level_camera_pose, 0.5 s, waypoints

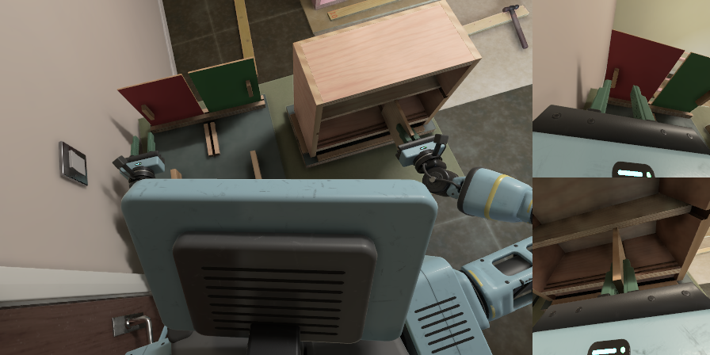R 331 858 440, -25 28 93, 96 -1 26, 8. L -446 800 408, -20 19 96, 98 -1 20, 36. Base. Camera 1024, -9 94 32, 100 9 0
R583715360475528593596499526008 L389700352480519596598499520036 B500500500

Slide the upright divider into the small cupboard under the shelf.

R578715375475528593596499527000
